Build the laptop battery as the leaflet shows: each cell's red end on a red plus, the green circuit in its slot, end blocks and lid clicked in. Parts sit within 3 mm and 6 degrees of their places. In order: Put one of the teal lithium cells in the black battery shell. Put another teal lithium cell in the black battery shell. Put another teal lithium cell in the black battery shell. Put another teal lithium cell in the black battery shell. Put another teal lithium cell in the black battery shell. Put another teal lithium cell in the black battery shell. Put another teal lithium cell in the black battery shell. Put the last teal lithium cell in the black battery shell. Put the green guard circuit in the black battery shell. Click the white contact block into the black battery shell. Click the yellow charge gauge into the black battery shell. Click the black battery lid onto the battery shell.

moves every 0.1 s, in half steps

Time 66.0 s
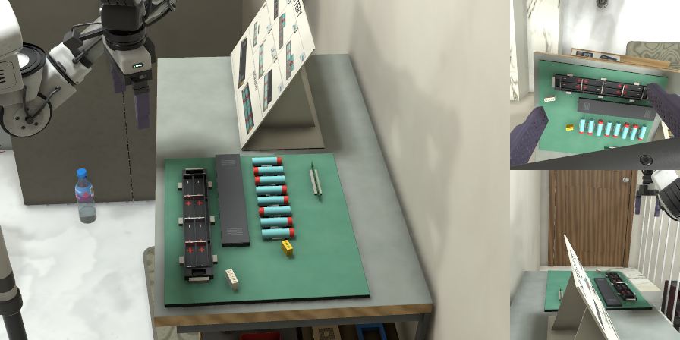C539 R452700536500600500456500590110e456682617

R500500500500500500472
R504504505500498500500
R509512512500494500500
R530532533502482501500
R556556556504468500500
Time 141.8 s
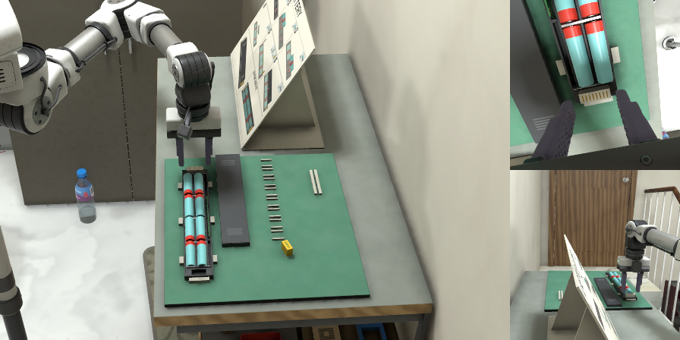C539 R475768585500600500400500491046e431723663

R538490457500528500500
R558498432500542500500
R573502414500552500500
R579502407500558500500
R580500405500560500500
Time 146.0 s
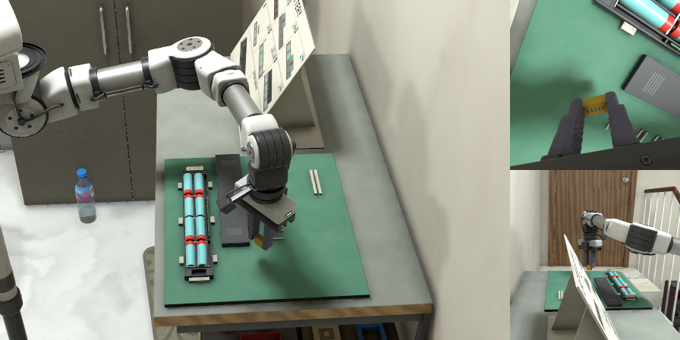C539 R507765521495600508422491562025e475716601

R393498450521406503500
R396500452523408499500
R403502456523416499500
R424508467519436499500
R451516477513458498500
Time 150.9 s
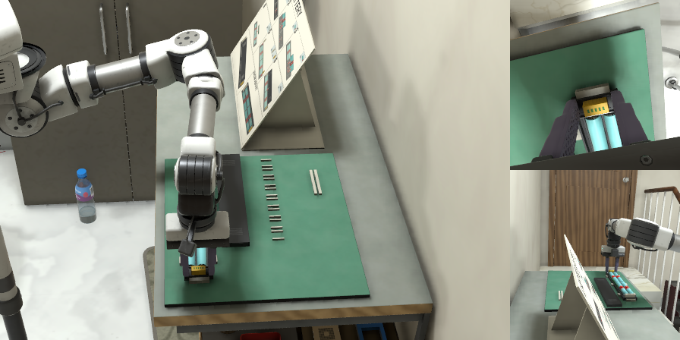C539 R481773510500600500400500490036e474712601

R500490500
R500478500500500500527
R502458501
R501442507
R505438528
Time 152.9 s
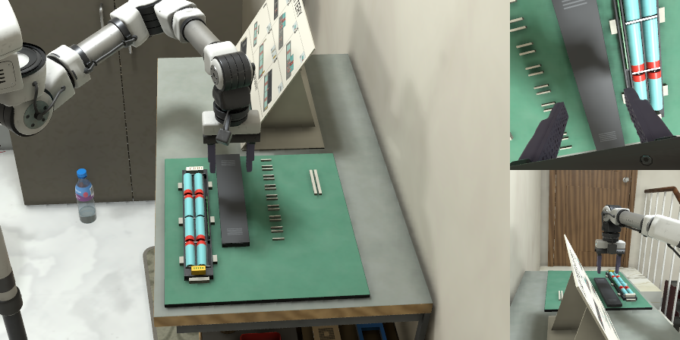C539 R495758566500600500400500490063e450710645

R501518498
R501536498
R500544496
R500542496
R501542498
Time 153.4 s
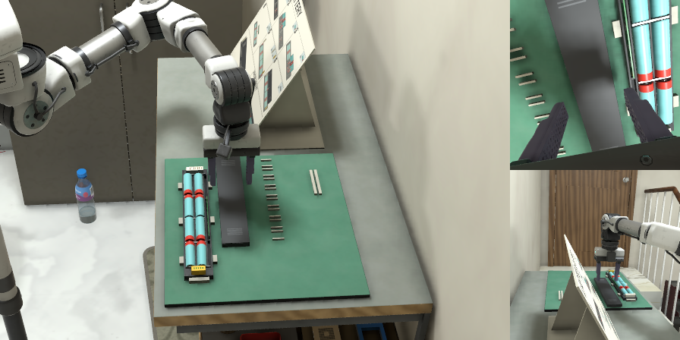C539 R495765566500600500400500490063e451713646

R500544500
R500542500
R500540500e505530503
R500528500e504522502
R500516500
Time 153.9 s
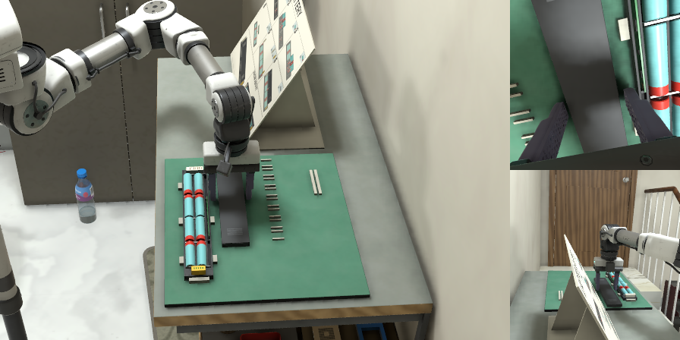C539 R495776566500600500400500490063e452719646

hold
hold
R500500500500500500482
hold
hold
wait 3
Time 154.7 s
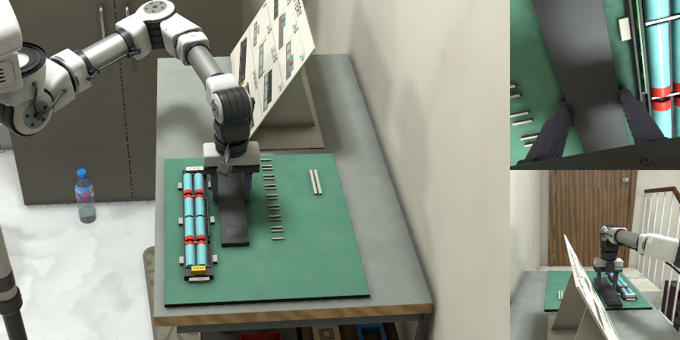C539 R495776566500600500400500490054e452719646

R500498500
R500490500
R500478500
R501462498
R497452494
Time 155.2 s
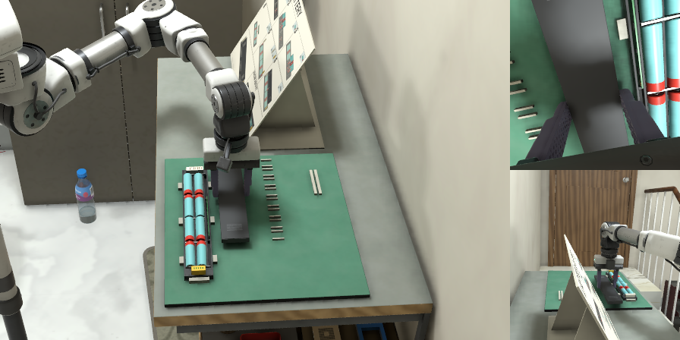C539 R495772566500600500400500490054e452717646

R489460478
R478478461502500501500
R468494439
R462500429504500500500
R468504439
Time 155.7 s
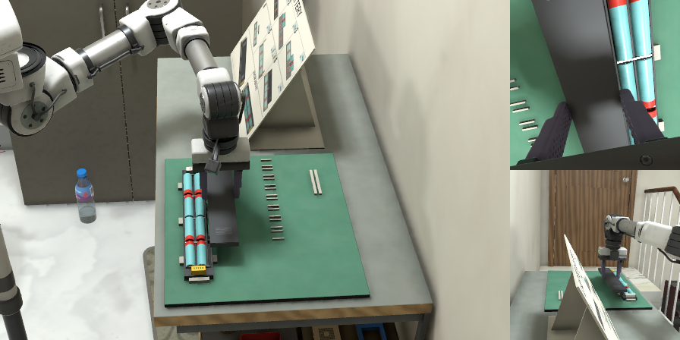C539 R489767554500600502400500490054e457712639

R478506458
R490508481
R497506494
hold
hold
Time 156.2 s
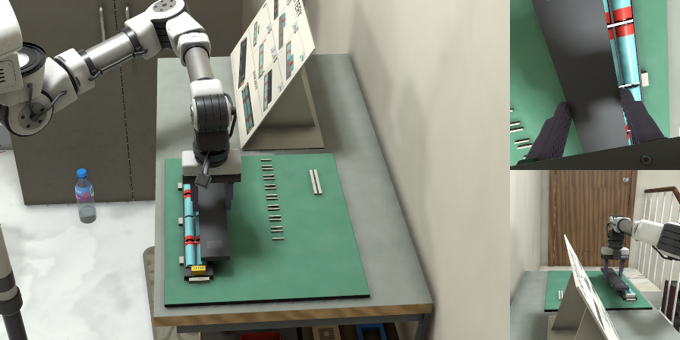C539 R486768549500600502400500490054e460712635

hold
R494500499
R488500498
R472500496
R463500496
R468500496
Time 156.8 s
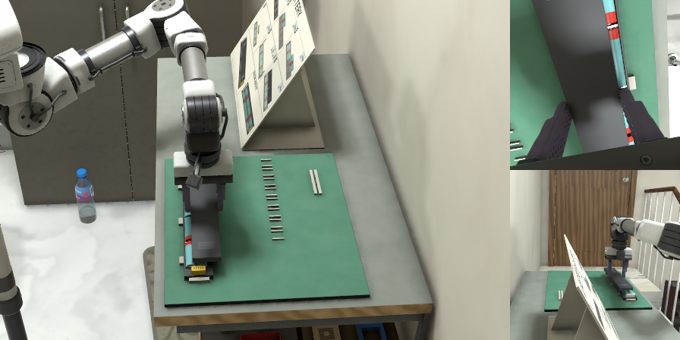C539 R481768548500600502400500490054e459711635

R480502496
R490508497
R496514498
R499512497
R500506496
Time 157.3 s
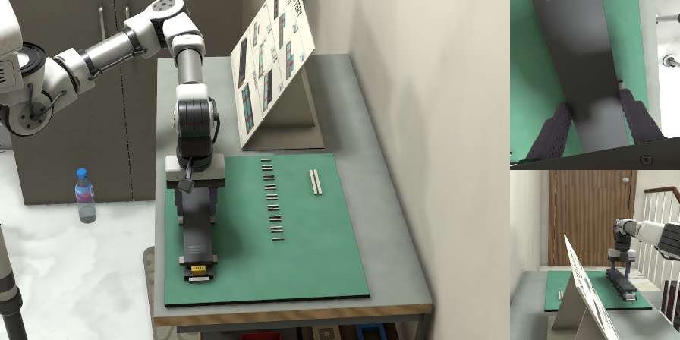C539 R478770547500600502400500490054e460712635

R500504496498500499500
R501506498496500500500
R500510500
R500510500
R500508500
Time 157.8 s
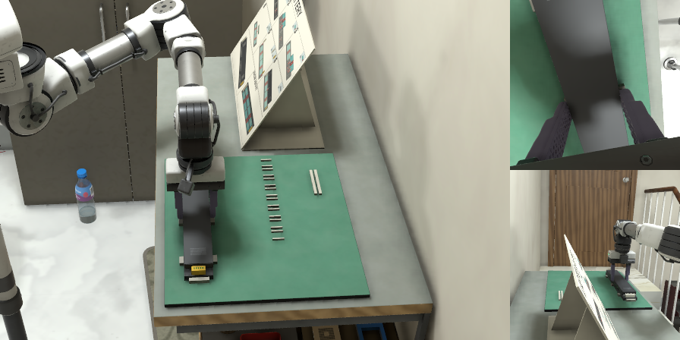C539 R478772547500600500400500490054e459713636

R500506500498500499500
hold
hold
hold
R501510498
R501518498
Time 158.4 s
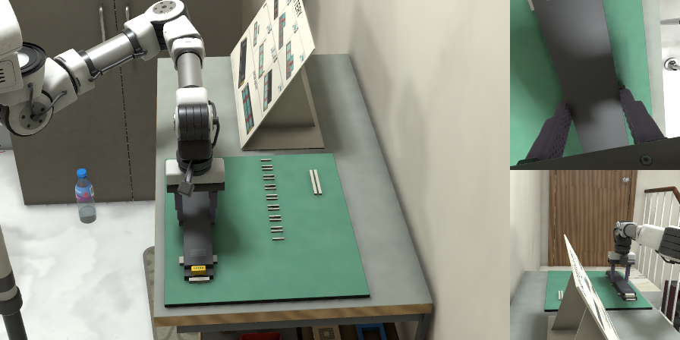C539 R478773547500600500400500490054e459714636

R500524500
R500528500
hold
hold
R501514498
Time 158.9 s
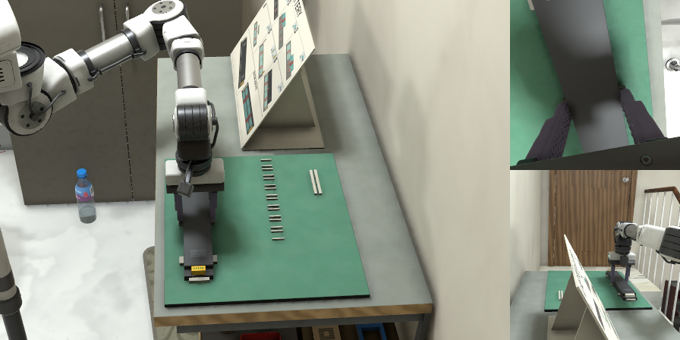C539 R478773547501600500400501490054e459714637

R501502498
R501496498
R501492498
hold
hold
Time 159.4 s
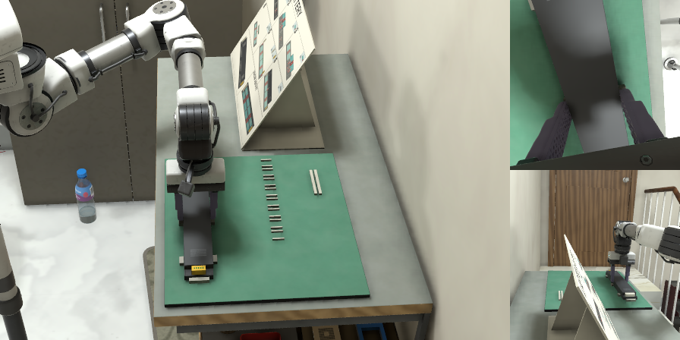C539 R478773547500600500400500490054e459714636

hold
hold
R499498497
R499502497498500499510
hold
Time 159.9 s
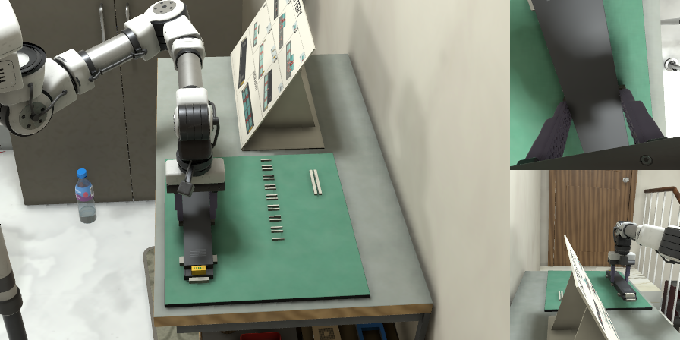C539 R478773547500600500400500490054e459714637

hold
R500500500
R501498503
R499488502
R500472500500500500526
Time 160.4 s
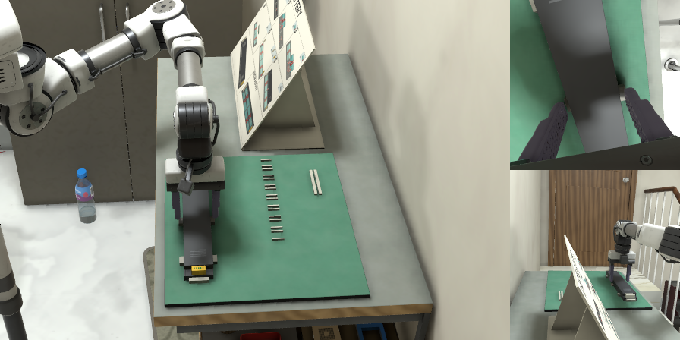C539 R478771547500600500400500490071e459713637

R500448500
R498430499
R489418494
R479416488
R466416483
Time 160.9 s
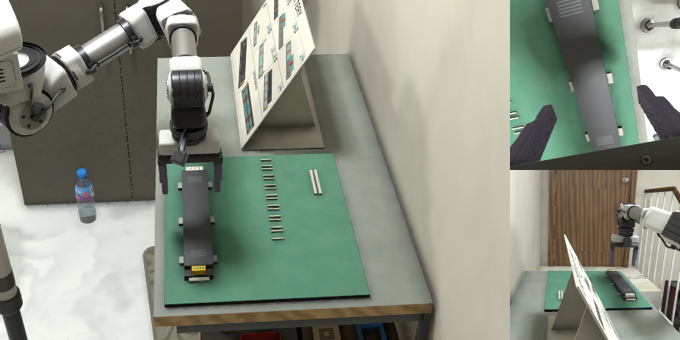C539 R475752546501600499400501490090e457705635

R461422480
R468438483
R481460489e501484487
R491480495
hold
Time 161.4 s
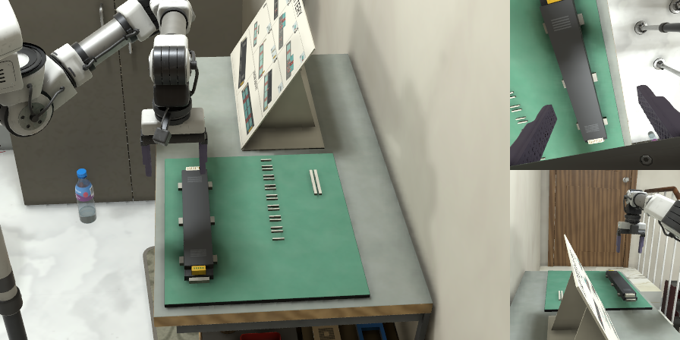C539 R469741543500600500400500490090e456698632

hold
hold
hold
hold
hold
